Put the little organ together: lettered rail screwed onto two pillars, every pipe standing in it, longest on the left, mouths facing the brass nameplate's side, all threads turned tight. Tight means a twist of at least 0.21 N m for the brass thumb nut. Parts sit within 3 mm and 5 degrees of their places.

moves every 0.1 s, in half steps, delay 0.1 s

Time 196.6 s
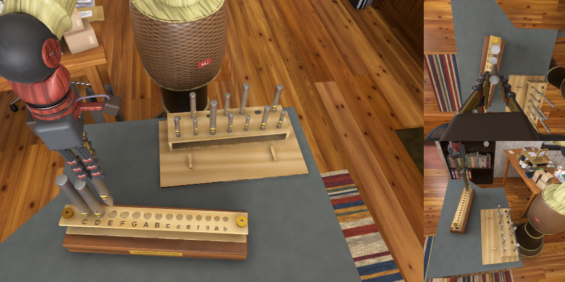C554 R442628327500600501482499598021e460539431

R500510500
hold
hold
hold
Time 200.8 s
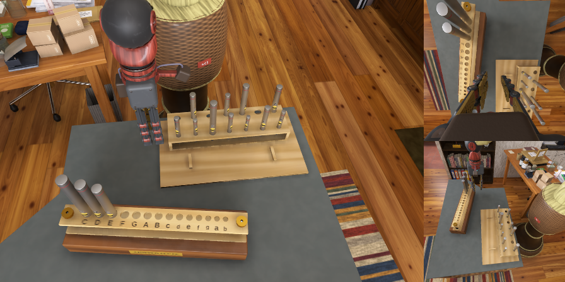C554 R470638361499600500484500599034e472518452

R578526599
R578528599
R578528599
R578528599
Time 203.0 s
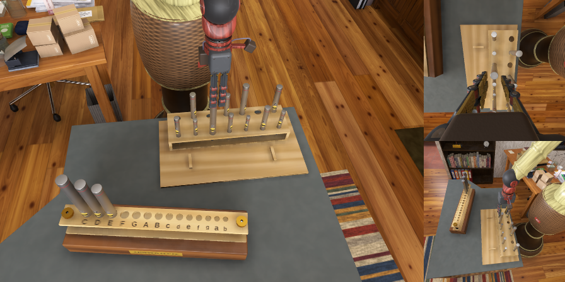C554 R505656405500600501484499599034e488509474

R499528502
R499538502
R500532500
R499518502
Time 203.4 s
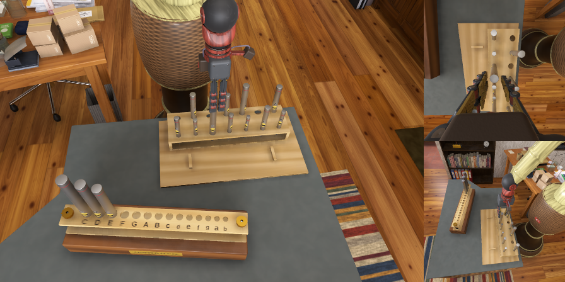C554 R505662405500600501484499599034e488512470

R499504504
hold
R501496503500500500466
hold
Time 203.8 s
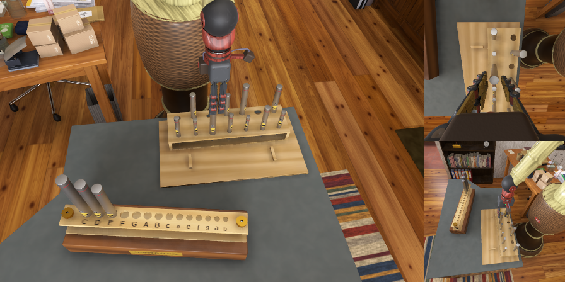C554 R505664405500600501484499599034e489513469

hold
hold
hold
hold
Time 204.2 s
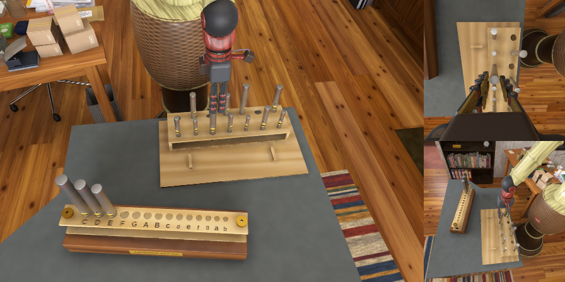C554 R506664405500600501484499599024e489513469

hold
hold
hold
hold
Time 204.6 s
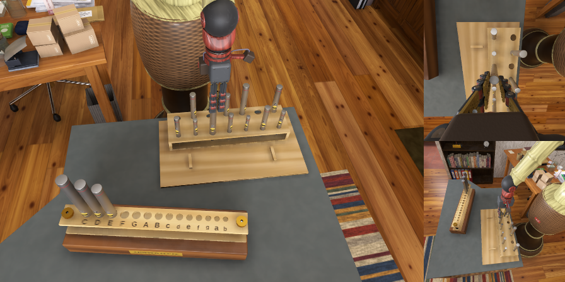C554 R506664405500600501484499599020e489513469

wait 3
R499496502
hold
hold
R499462502
R499426502
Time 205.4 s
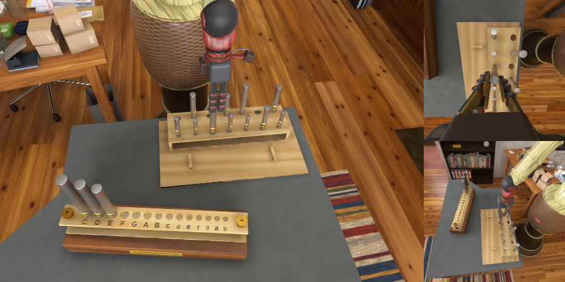C554 R506664405500600501484499599020e489513469

R495392497
R486388488
R466408454
R444440422
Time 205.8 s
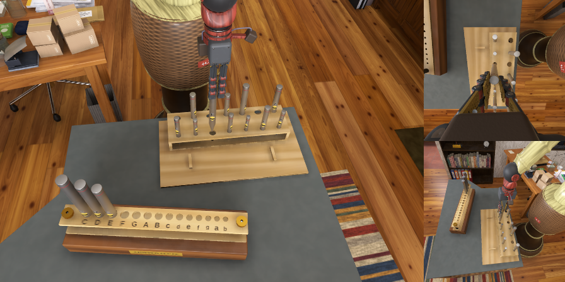C554 R504646404500600500484500599020e486505479

R431468402
R426480394
R424482397
R425480400
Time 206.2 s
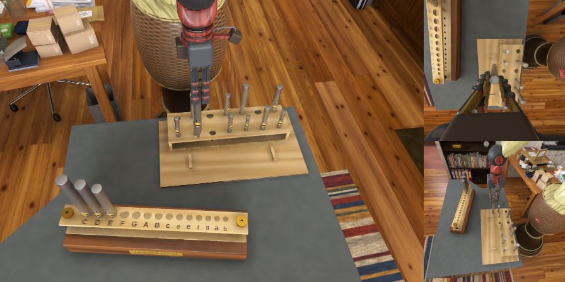C554 R492637386500600502484498599020e481507470

R425480403
R428480402
R429482401
R427482399
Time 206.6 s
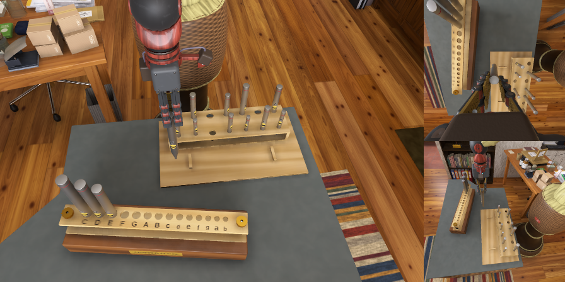C554 R477634365500600502484498599020e475514457

R427482399
R429480401
R433482406
R437484413
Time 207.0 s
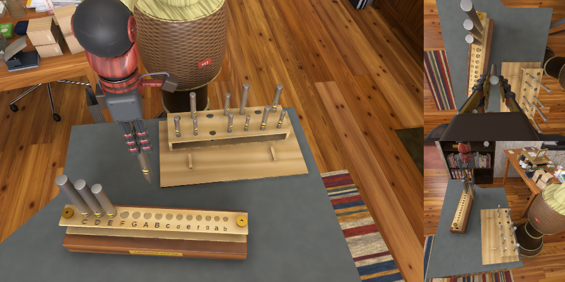C554 R462631344500600502484498599020e469526442

R447490427
R460498445
R478508471
R494512491
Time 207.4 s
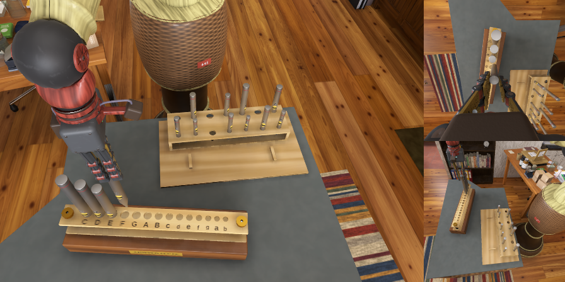C554 R450630327500600502484498599020e463540430

R501508503
R502500504497500501500
hold
hold
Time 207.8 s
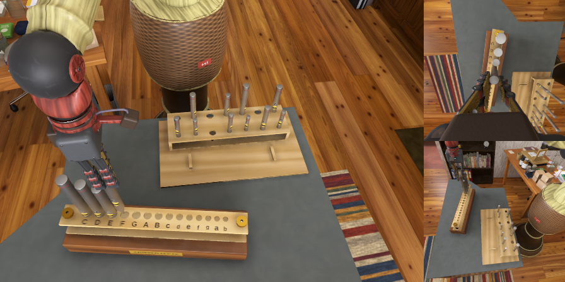C554 R449632326500600501484499599020e463542429

hold
hold
hold
R503494507
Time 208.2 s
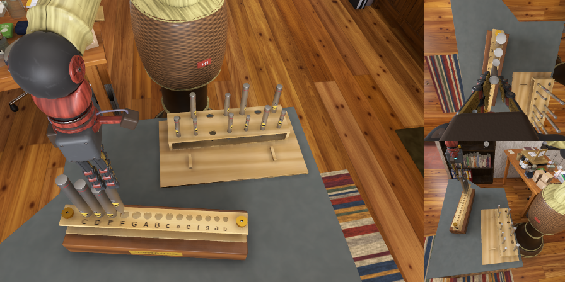C554 R449632326500600501484499599020e463542429

hold
hold
hold
hold
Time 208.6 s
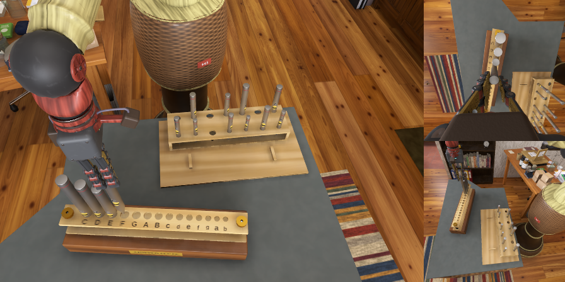C554 R449632326500600501484499599020e463542429

R501514503
R501532506
R501550506
R501552503
R501550503
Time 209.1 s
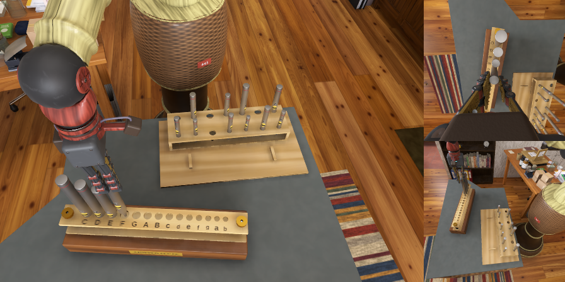C554 R449639326500600501484499599020e463544428

R501540503
R501530503
R502522504
hold
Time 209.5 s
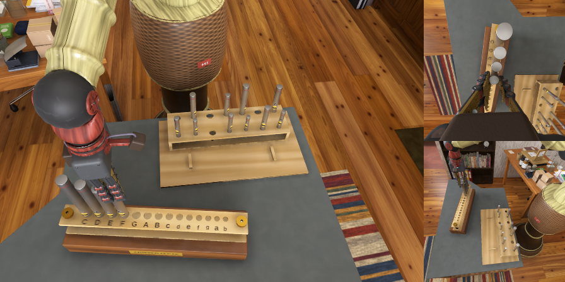C554 R449648326500600501484499599020e462548426

R501500503
hold
hold
R499498504500500500513
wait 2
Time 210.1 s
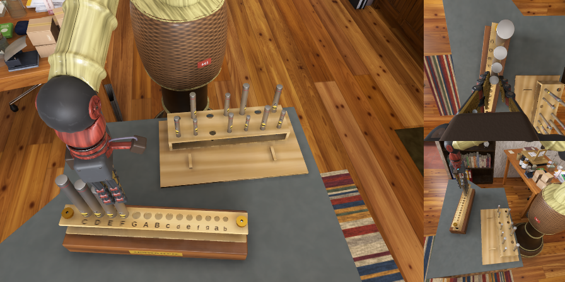C554 R449650326500600501484499599020e462549426

hold
hold
R502494504
R502494504
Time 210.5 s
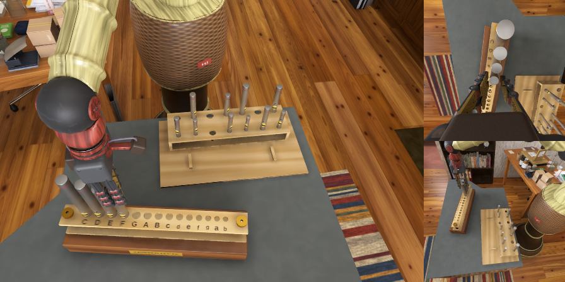C554 R449651326500600501484499599033e462549426

hold
hold
hold
R501462503
R504428508
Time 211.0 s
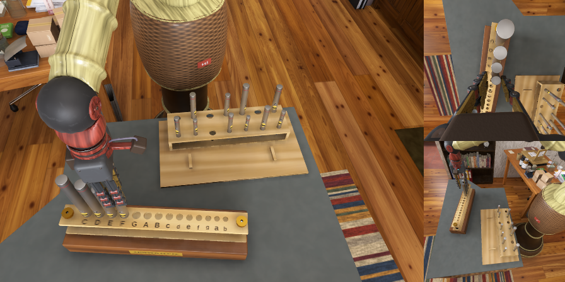C554 R449650326500600501484499599033e462549426

R520408528498492499500
R541424558500484500500
R561460581500476500500
R573496596502470501500
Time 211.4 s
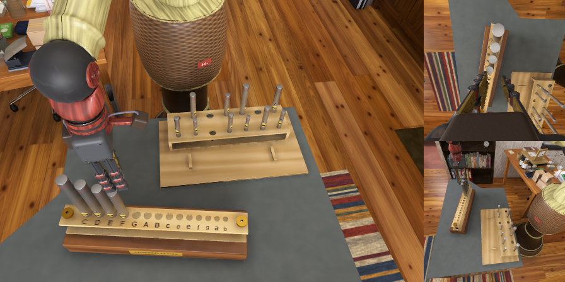C554 R453636331500600500479500598033e465537432

R579520602502468501500
R578520599502468501500
R577520601503468499500
R576518603501468498500
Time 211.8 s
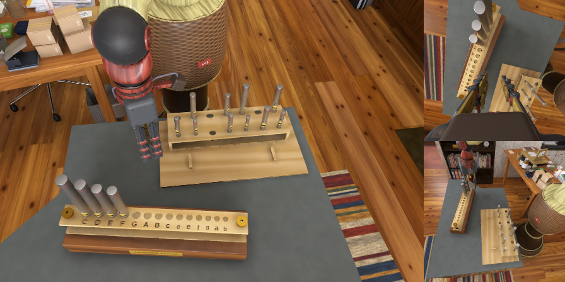C554 R469638350499600500458500591033e472523446

R578518604501468498500
R579516602501468498500
R579518602503468499500
R577518601503468499500
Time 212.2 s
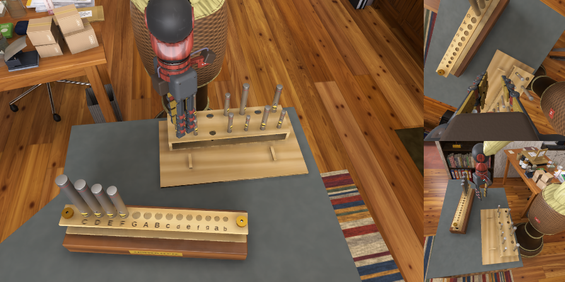C554 R485643371499600500439500579033e479514459

R577520601503468499500
R577518601501468498500
R579518602501468498500
R579518602501468498500
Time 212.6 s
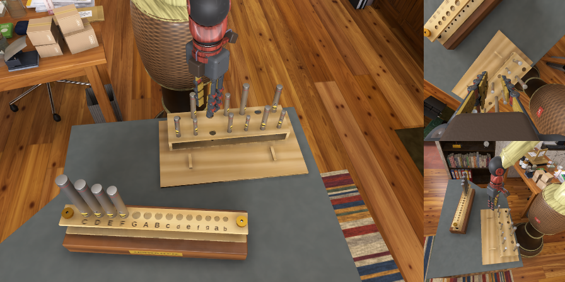C554 R499647389499600500424499565033e485509470

R577520601501468498500
R575520600501468498500
R573518596501470498500
R570518589503472499500
